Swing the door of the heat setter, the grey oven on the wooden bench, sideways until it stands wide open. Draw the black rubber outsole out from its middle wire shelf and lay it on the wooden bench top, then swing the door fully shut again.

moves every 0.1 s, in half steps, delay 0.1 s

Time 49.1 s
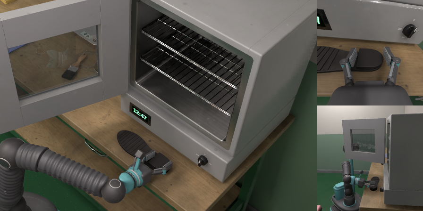C546 R523836507567518572574486435075e395828501

hold
hold
hold
R494498492
R483496482
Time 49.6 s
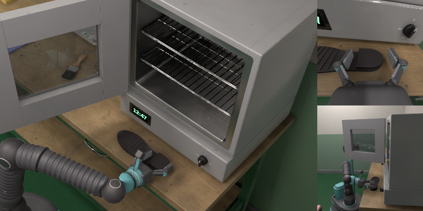C546 R523836507567518572574486434090e395828501

R469492467
R453486455498500501500
R447484465504496500500
R450490486516490500500
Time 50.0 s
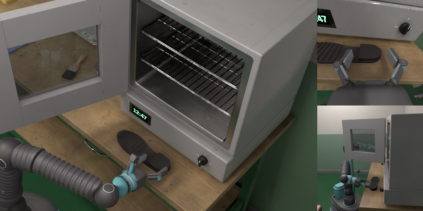C546 R517834500567518572574486434090e391828501

R452496508525486500500
R451498524528484501500
R452500533530482500500
R448500534531480499500
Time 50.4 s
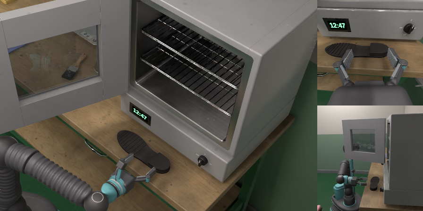C546 R506833501560506579580496440090e387827502

R445498536531480499500
R446498538532480501500
R443498542532480501500
R438496545531480504500
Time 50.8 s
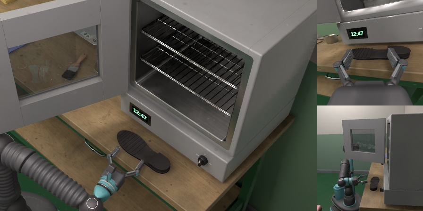C546 R494832508549487586587509452090e382826505

R431492553529482507500
R425488563526484511500
R423484573520484516500
R424484579514482522500
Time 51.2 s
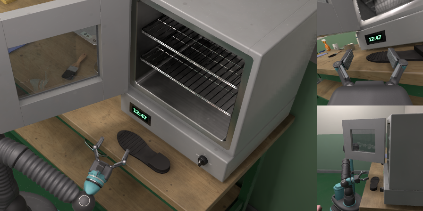C546 R480831520539469587591523467090e372826510

R428486582508482528500
R432488584504480529500
R433488583503480530500
R436490580501480531500
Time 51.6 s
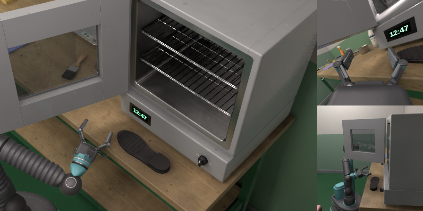C546 R464828537534469589589542481090e354828516

R437492572501482531500
R440492566501482531500
R446492556501482531500
R455492547501484531500
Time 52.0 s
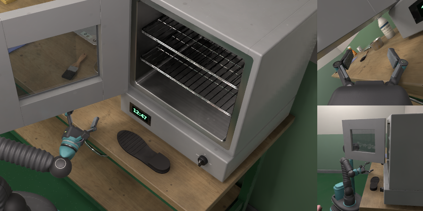C546 R450826553528475593578562494090e339833515

R462490536504484532500
R468490526504486534500
R475492520504486534500
R477494517504486534500
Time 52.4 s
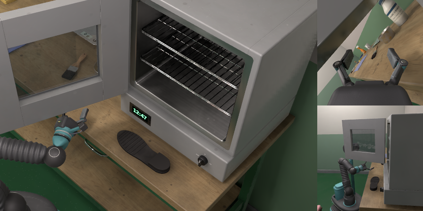C546 R441824562522479595561579504090e332835511

R480494513504486534500
R482494509506488533500
R486496508506488533500
R488496504506488533500
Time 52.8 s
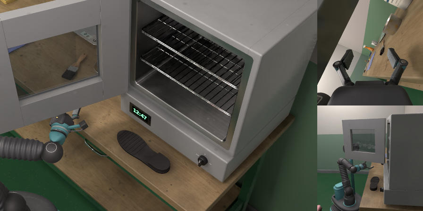C546 R437822565518480596538592512090e330836509

R493494499505490531500
R495490496504490529500
R497488495505492522500
R500490496503494514500
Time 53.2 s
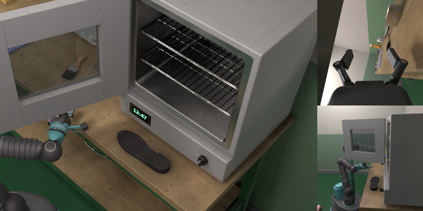C546 R435821565515480597514597518090e330836510

R501494497502498508500
hold
R499498498
hold
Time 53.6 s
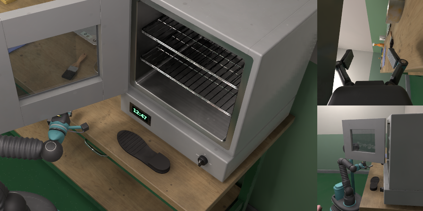C546 R435820564514480597507598520090e330836510

hold
R506500494
R512500484503500501500
R519498476
R525498471504500503500
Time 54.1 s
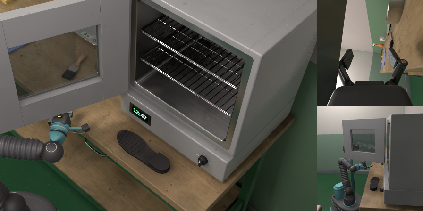C546 R436819563514479597506598520090e332836511

R536498458
R547498448503498501500
R554498440503500501500
R558498435
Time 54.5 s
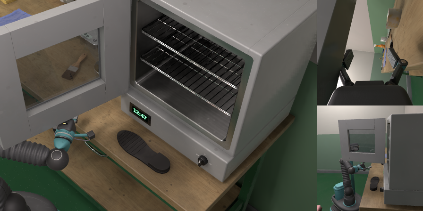C546 R443819554515477596506597522090e339833516

R557498433499502503500
R562500433
R561502436498504501500
R565504438496504502500
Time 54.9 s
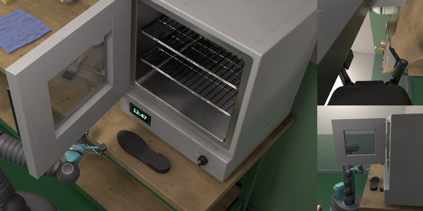C546 R455819540517477596505597522090e355828516

R566502440495504503500
R569500443495504503500
R569500447495504503500
R571498451493506504500
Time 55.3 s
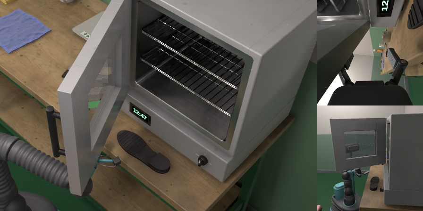C546 R470819527520481596504598518090e371826511

R577498452493506504500
R579496460492506502500
R582494470490506503500
R584492475489506506500
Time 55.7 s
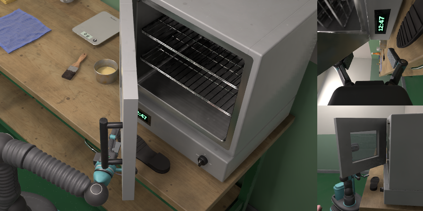C546 R486819518523488596503599512090e386827504

R584494483488506507500
R581494491487508505500
R575494501488508504500
R570496508489506506500
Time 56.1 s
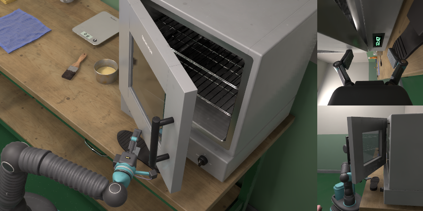C546 R504817514528499596499600502090e400830498

R563498512489506506500
R556498516491506505500
R545498517491506505500
R538498516492506502500
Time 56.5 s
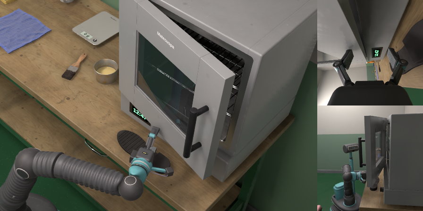C546 R518817516531508595495600494090e412834495

R531498515494504501500
R525500514495502503500
R522500511495504503500
R516500509
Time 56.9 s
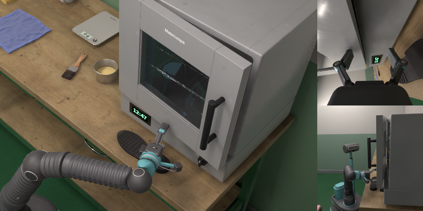C546 R525817519534513593492599488090e418836495

R512500510498502501500
R513502507498502501500
R507500505
R503500501498500501500
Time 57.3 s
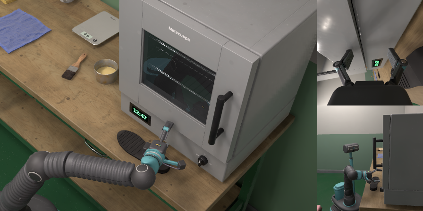C546 R528817521535516592491599486090e420837495

hold
hold
R492500493
R483500482500500500503
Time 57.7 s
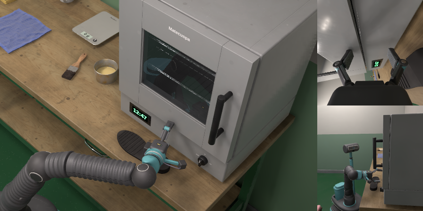C546 R528817521535517592491599486090e420837495

R471498468
R464500458500500500506
R460498455
R461500457
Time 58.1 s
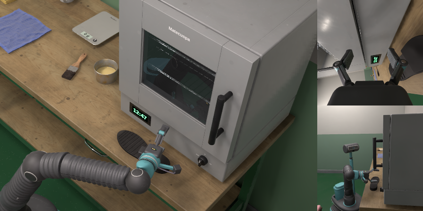C546 R523817515535516592491599486091e416835494

R470500466
R480500479
R493500490
R498500496
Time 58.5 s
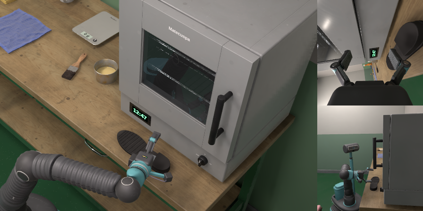C546 R517817508535516592491599486096e411834493

hold
hold
R489496492
R475492484
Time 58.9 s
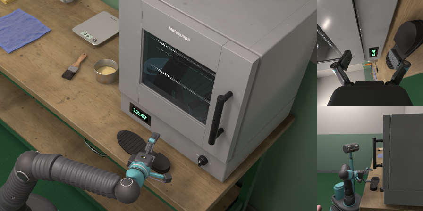C546 R516817507535517592491599486096e411834492

R457488471
R446486463
R443484460
R448484462
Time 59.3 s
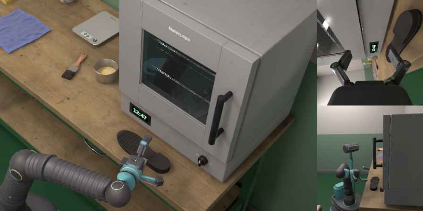C546 R508814501535516592491599486096e406832492

R459488470
R472492481
R486496491
hold
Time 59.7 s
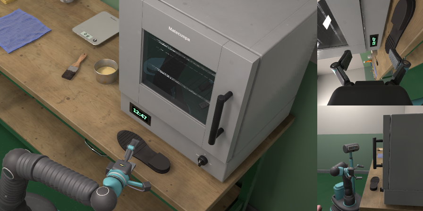C546 R499812495536517592491599486096e401831492

hold
R500500500
hold
hold
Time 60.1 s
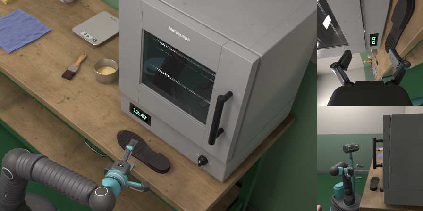C546 R499812495535517592491599486096e401831492

hold
hold
hold
hold
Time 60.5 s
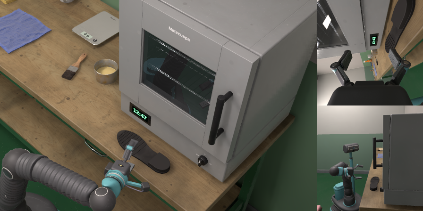C546 R499812495535517592491599486096e401831492

hold
hold
hold
hold
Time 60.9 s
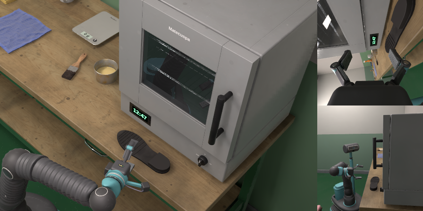C546 R499812495535517592491599486096e401831492

done
